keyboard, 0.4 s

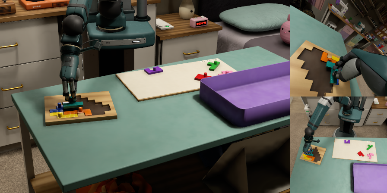R -233 663 1300, 1 100 0, -16 0 -99, 4, tips 15 36 124, 24 53 125, 7 57 125. Camera 712, 1 45 89, 100 -1 0

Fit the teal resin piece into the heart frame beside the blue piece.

> f2 k1 e1 x4
